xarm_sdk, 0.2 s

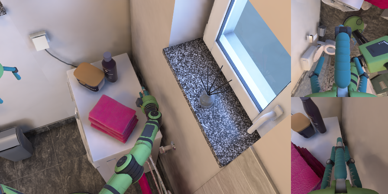R 785 -148 185, 69 55 -47, 72 -54 44, 24. L 404 214 593, 0 0 -100, 0 -100 0, 102. Camera 183 -410 1430, 42 17 -89, 41 -91 1
right.set_servo_cartesian([785.5, -148.3, 184.7, 137.2, -50.0, 88.7])
right.set_gripper_position(202)
left.set_servo_cartesian([404.2, 213.6, 593.3, 180.0, -0.1, 0.1])
left.set_gripper_position(850)

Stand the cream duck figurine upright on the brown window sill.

right.set_servo_cartesian([774.2, -160.0, 204.7, 137.2, -50.0, 85.2])
right.set_gripper_position(120)
left.set_servo_cartesian([404.1, 213.5, 593.2, 180.0, -0.1, 0.1])
